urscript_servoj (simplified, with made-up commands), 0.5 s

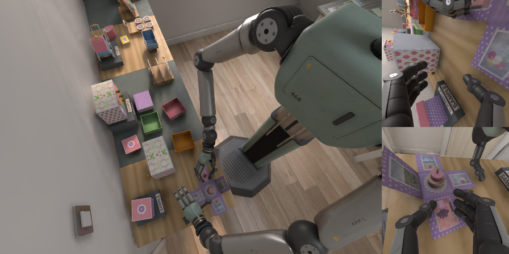R joints 16 44 -79 95 8 -12 105, 416 -60 25, 51 60 -61, 85 -43 29, 34, tips 0 -27 145, 23 25 147, 0 25 147, -23 25 147. L joints 49 10 -81 36 -40 33 17, 566 -54 62, 0 -84 -54, 0 54 -84, 72, tips 0 46 144, 23 -44 146, 0 -44 146, -23 -44 147. Torso joints 922. Base. Camera 545 -2 1003, -22 -32 -92, -81 58 -1
right: servoj([0.2823, 0.7653, -1.3779, 1.6640, 0.1397, -0.2048, 1.8281])
right: rq_move(187)
right: set_thumb([0.000, -0.027, 0.145])
right: set_index([0.023, 0.025, 0.147])
right: set_middle([0.000, 0.025, 0.147])
right: set_ring([-0.023, 0.025, 0.147])
left: servoj([0.8628, 0.1792, -1.4166, 0.6260, -0.7063, 0.5805, 0.3003])
left: rq_move(110)
left: set_thumb([0.000, 0.046, 0.144])
left: set_index([0.023, -0.044, 0.146])
left: set_middle([0.000, -0.044, 0.146])
left: set_ring([-0.023, -0.044, 0.147])
set_torso([0.922])
set_base([0.000, 0.000, 0.0000])

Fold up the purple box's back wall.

right: servoj([0.2842, 0.7589, -1.3786, 1.6434, 0.1260, -0.1959, 1.8399])
right: rq_move(184)
right: set_thumb([0.000, -0.028, 0.146])
right: set_ring([-0.023, 0.024, 0.147])
left: servoj([0.8504, 0.1679, -1.4317, 0.5926, -0.6931, 0.6025, 0.2882])
left: rq_move(109)
left: set_ring([-0.023, -0.044, 0.146])
set_base([0.000, 0.000, 0.0002])
